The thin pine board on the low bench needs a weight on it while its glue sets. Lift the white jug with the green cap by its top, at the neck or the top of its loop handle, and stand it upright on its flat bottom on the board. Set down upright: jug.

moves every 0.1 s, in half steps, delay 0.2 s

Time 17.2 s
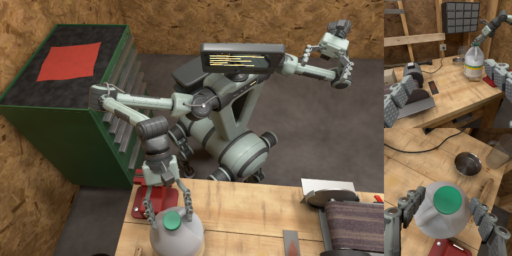C553 R475668302513577437402500481079e414654398 L594642407453507412413481545116e660713476

R497486512
R495470525
R491450542
R489432554
R488426558
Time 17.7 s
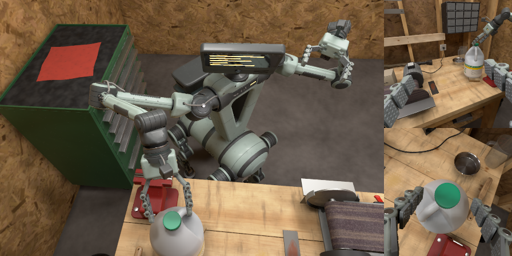C553 R474664306513576437402500481089e414653400 L594642407453507412413481545116e660713476

R489432557
R493448543e503490514
R495466527e500502493
R497484512e498506487
hold
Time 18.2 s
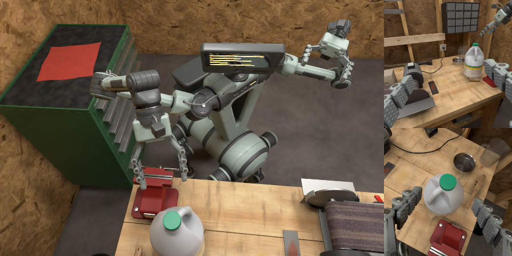C553 R472647320513576437402500481089e415649408 L594642408453507412413481545116e660713476

hold
hold
hold
hold
hold
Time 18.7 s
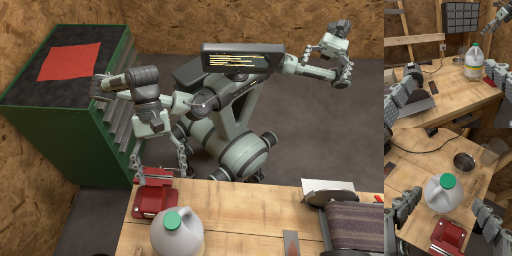C553 R472645321513577437402500481089e414650406 L594642407453507412413481545116e660713476

hold
hold
hold
hold
hold
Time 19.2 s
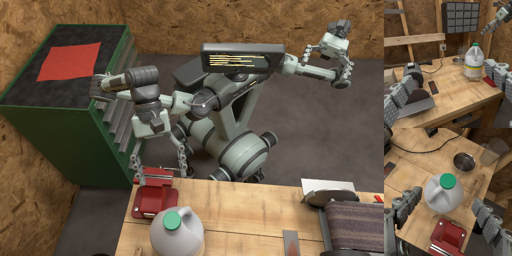C553 R472645321513577437402500481089e414650406 L594642407453507412413481545116e660713476

done
